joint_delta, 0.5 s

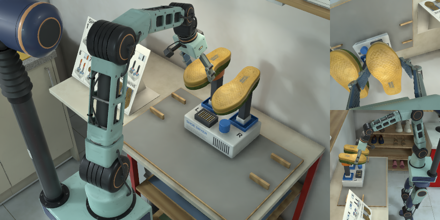R joints -17 11 -2 99 -7 50 21, 554 116 318, 35 -1 -94, 4 100 0, 96. Torso joints 452. Base. Camera -342 -641 1187, 51 54 -67, 71 -71 -3

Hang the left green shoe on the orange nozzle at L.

R501506499515498479502489 B500500500
